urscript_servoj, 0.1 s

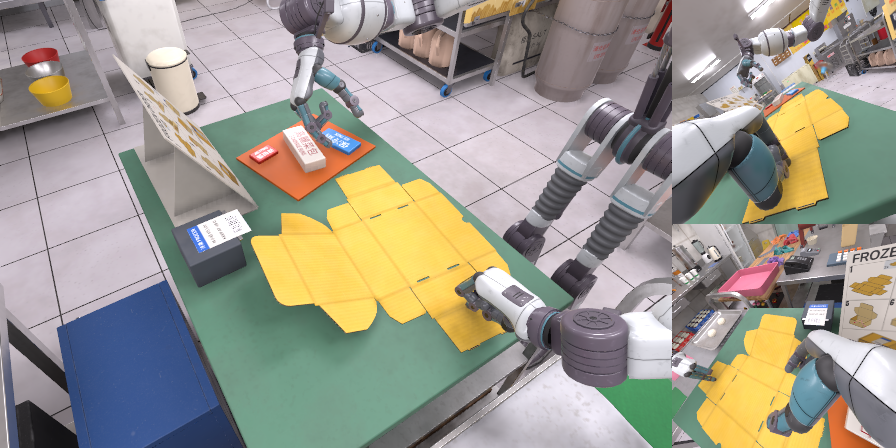R joints 44 49 -23 94 87 -80 32, 657 -277 210, -39 63 -67, 91 18 -36, 49, tips 21 10 153, 21 106 155, 8 54 93. L joints 54 50 -65 89 122 -49 -81, 613 140 16, 3 -38 -92, -7 92 -38, 0, tips 30 -54 100, 25 -63 155, 9 -54 93. Torso joints 552. Base. Camera 1068 397 731, -35 -60 -72, -86 52 -1
servoj([0.7679, 0.8536, -0.3994, 1.6389, 1.5213, -1.3908, 0.5612]) # right
rq_move(149) # right
set_thumb([0.021, 0.010, 0.153]) # right
set_index([0.021, 0.106, 0.155]) # right
set_middle([0.008, 0.054, 0.093]) # right
servoj([0.9462, 0.8697, -1.1431, 1.5491, 2.1345, -0.8547, -1.4077]) # left
rq_move(255) # left
set_thumb([0.030, -0.054, 0.100]) # left
set_index([0.025, -0.063, 0.155]) # left
set_middle([0.009, -0.054, 0.093]) # left
set_torso([0.552])
set_base([0.000, 0.000, 0.0000])

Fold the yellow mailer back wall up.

servoj([0.7541, 0.8126, -0.3722, 1.4747, 1.6224, -1.4055, 0.4930]) # right
set_thumb([0.022, 0.010, 0.153]) # right
set_middle([0.009, 0.054, 0.093]) # right
servoj([0.9450, 0.8547, -1.1591, 1.5308, 2.1095, -0.8441, -1.4098]) # left
set_index([0.024, -0.068, 0.155]) # left
set_middle([0.008, -0.054, 0.093]) # left
set_torso([0.550])
set_base([0.000, 0.000, -0.0003])
